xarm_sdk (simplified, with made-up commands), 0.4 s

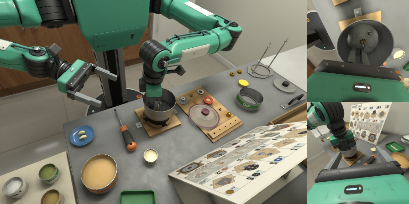R 510 -167 183, 63 73 -26, 76 -65 0, 110. L 538 -18 75, 0 0 -100, 92 -38 -1, 15. Base. Camera 906 -230 550, -58 35 -74, 46 89 6
right.set_servo_cartesian([509.6, -167.0, 183.1, 179.4, -75.0, 49.8])
right.set_gripper_position(850)
left.set_servo_cartesian([537.9, -17.9, 74.7, -179.7, 0.0, 67.4])
left.set_gripper_position(114)
base.move(0.0, 0.0, 0.0)

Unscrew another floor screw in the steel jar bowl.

right.set_servo_cartesian([509.5, -167.4, 182.3, 179.2, -75.0, 50.0])
left.set_servo_cartesian([537.0, -18.8, 68.3, -179.9, 0.2, 26.3])
